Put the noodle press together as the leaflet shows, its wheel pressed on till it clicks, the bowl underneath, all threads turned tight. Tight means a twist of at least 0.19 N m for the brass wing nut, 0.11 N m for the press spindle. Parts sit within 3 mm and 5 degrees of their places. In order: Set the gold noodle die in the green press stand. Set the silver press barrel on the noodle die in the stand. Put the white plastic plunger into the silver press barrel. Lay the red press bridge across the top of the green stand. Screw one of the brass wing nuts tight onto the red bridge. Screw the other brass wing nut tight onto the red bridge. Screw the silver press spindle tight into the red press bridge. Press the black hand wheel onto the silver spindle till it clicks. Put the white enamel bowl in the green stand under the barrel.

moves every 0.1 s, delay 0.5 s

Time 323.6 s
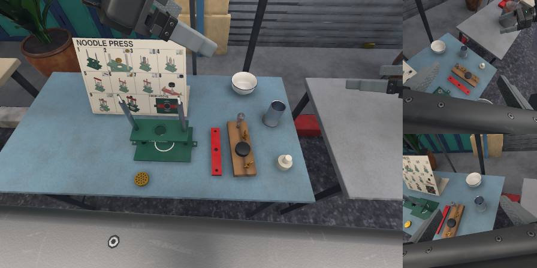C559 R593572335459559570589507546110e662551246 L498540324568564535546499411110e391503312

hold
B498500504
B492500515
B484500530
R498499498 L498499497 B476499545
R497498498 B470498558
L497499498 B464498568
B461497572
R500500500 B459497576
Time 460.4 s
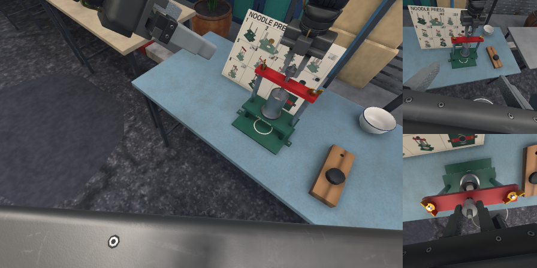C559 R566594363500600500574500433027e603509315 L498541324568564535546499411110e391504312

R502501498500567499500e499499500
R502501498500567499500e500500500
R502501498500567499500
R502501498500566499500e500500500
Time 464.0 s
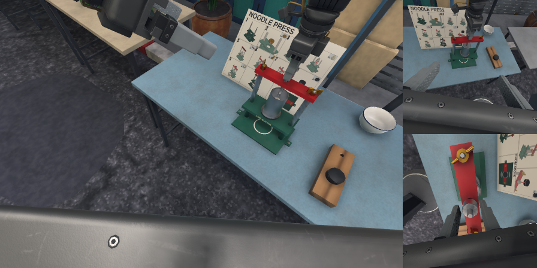C559 R566595363500600500555500583032e601505315 L498541324568564535546499411110e391504312

R500501499500524500500
R500501499500548500500
R500501499500565500500
R500502500500567500500
R500501500500566500500e501504501
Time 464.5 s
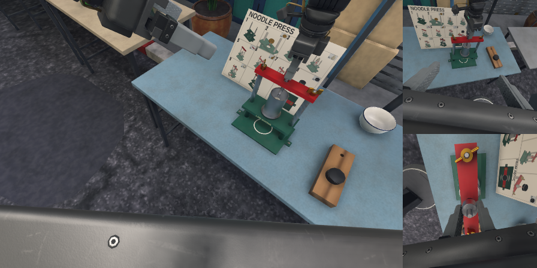C559 R566595363500600500552500585027e601505314 L498541324568564535546499411110e391504312

R501501500500566500500
R501501500500566500500e499497499
R501501500500566500500
R501501500501566500500e500499500
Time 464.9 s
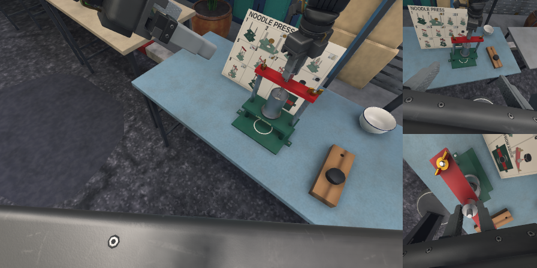C559 R566595362500600500591500542027e603508315 L498541324568564535546498411110e391504312

R502501500501567500500e500500500
R502501500500567499500
R502501499500567499500e500500500
R502501499500567499500
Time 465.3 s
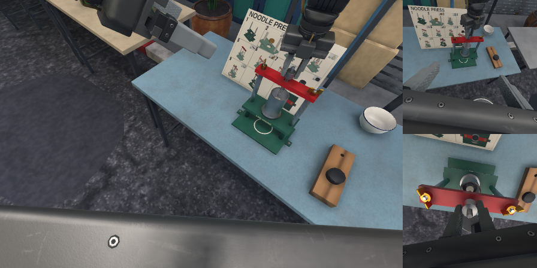C559 R566596363500600500591500458027e604510316 L498540324568564535547499411110e392504312

R502501499500567499500e499497499
R503501499500566499500e500500500
R502501498500566499500e499497499
R502501498500567499500e500500500
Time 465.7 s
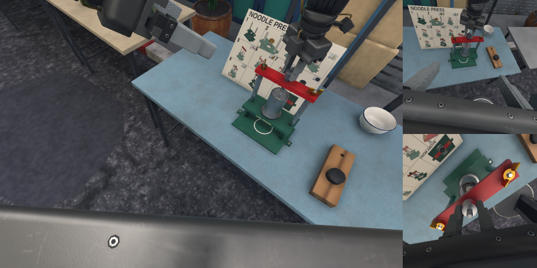C559 R566596363500600500527500404027e604510316 L498540324568564535546498411110e392504312

R502501498500567499500e500501500
R502501497500566499500e500500500
R502501497500562499510
R501501497500542499500
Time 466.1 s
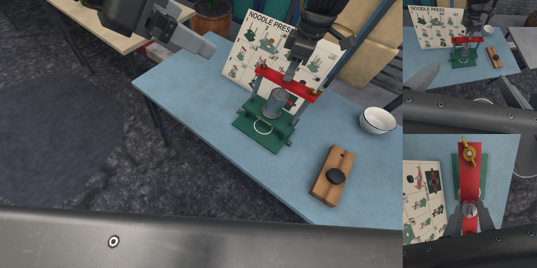C559 R566597363500600500436500423027e604511316 L498541324568564535546498411110e392504312

R501500497500520499500
hold
R500500500500496500500
R499500501499476500500e495493499
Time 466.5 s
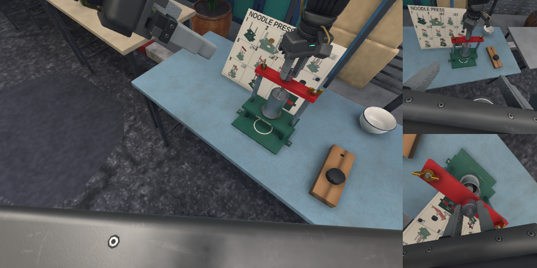C559 R566597363500600500401500488027e604511316 L498541324568564535547498411110e391504312

R500500500499454500500
R500499500500439500500
R500500499500435500500e495488496
R500500500500433500500
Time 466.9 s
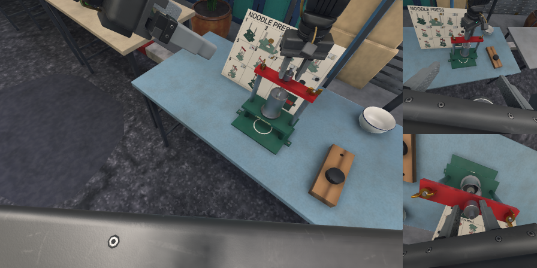C559 R566597363501600500401500515037e604513317 L498541324568564535546499411110e391504312

R500500500500434500500e496493498
R500500500500434500500
R500500500500434500500e501501500
R500499500500434500500
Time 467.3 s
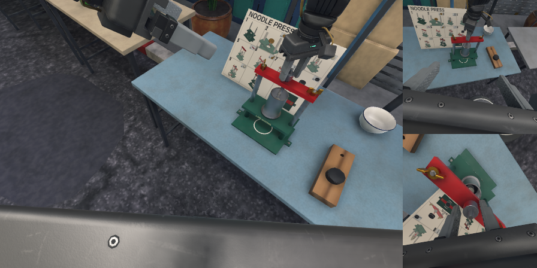C559 R566597363500600500409500458037e603510316 L498541324568564535546499411110e391504312

R500500500499434500500e501503501
R500499500499434500500
R500500500500434500500e502503501
R500499500500435500500
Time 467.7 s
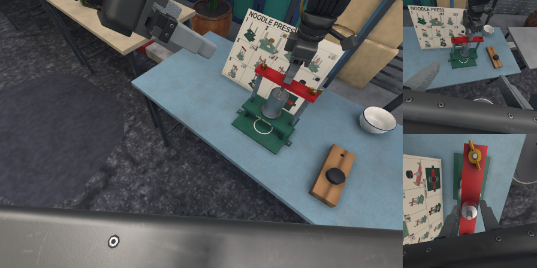C559 R567597363501600500472500404037e601507315 L498540324568564535546499411110e391503312

R500500500500435500500e501501500
R500500500500435500500
R500500500500434500500e502502500
R500500500500434500500
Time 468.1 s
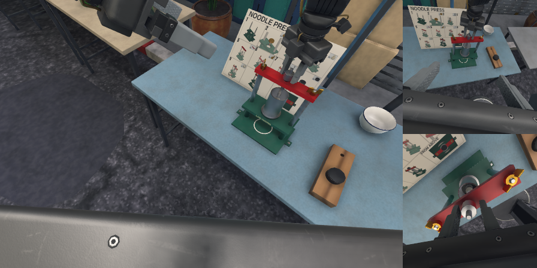C559 R566597363500600500564499423037e601507315 L498540324568564535547499411110e391503312

R500500499500434500500e502502501
R500500500500434500500
R500500499499438500463e501501500
R500500500499458500500
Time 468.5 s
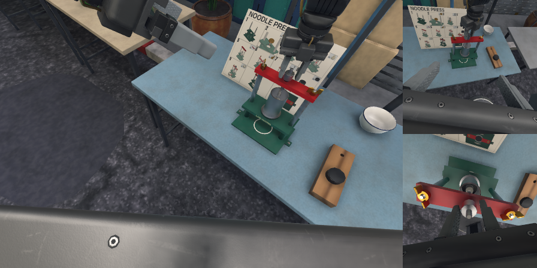C559 R566597363500600500599500486037e601507315 L498540324568564535546499411110e391504312

hold
hold
hold
R499500500500500500500
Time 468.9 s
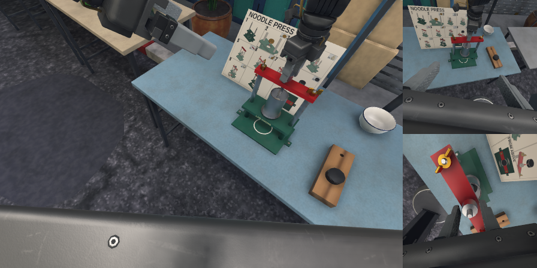C559 R566598363500600500575499566037e601507315 L498541324568564535546499411110e391504312

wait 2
R499500500500520500500
R499501500500541500500
R499501500501555500500
R500501500501557500500
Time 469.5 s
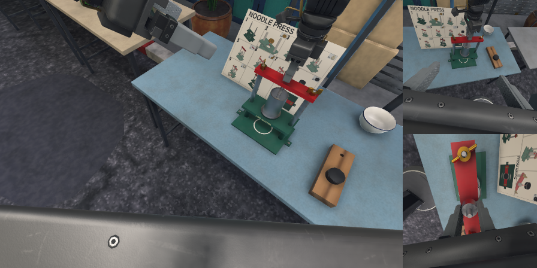C559 R566597363501600500555500583027e601507315 L498540324568564535547499411110e391504312

R500501500501557500500
R500501501501557500500e503505501
R501501501501557500500e500500500
R501501501501556499500
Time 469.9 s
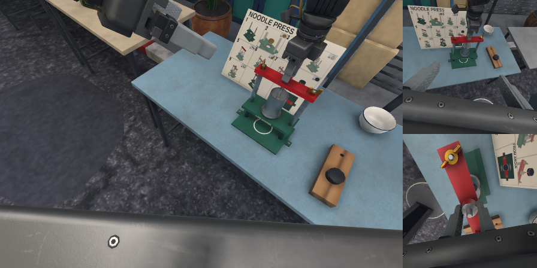C559 R566598363501600500578500562027e601508316 L498540324568564535546499411110e391504312

R501501501501556499500e500500500
R502501501501556499500e501500500
R502501501501557499500e500500500
R503501500501556499500e500500500
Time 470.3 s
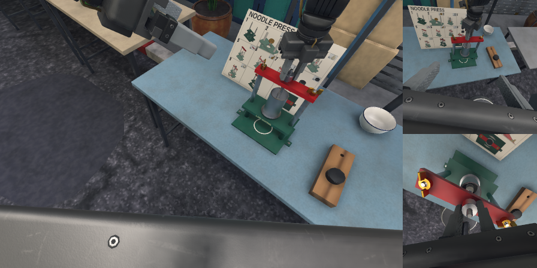C559 R566598362500600499600500493027e604512317 L498540324568564535547499411110e391504312

R503501500500557499500
R503501500500555499500e499499500
R503501499500545499500e498496499
R503501499500533499500
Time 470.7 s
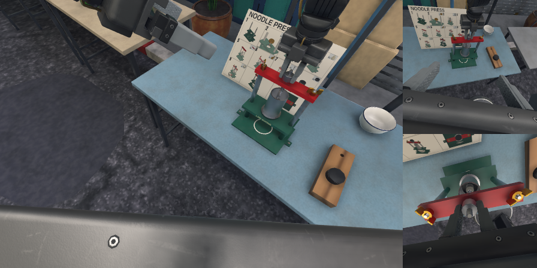C559 R566599363500600500569500428027e604512317 L498541324568564535546499411110e391504312

R503501499500525499500
R503501498500523499500
R503501498500522499500
R503501498500522499500e501501500
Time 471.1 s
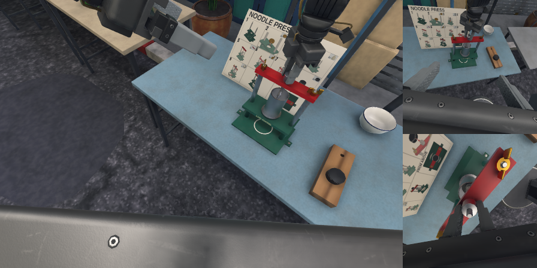C559 R566599363499600500505500400027e604513317 L498540324568564535546498411110e392504312

R503501498500522499500e498495499
R503501498500523499500
R503501498500523499500
R503501497500523499500e500501500
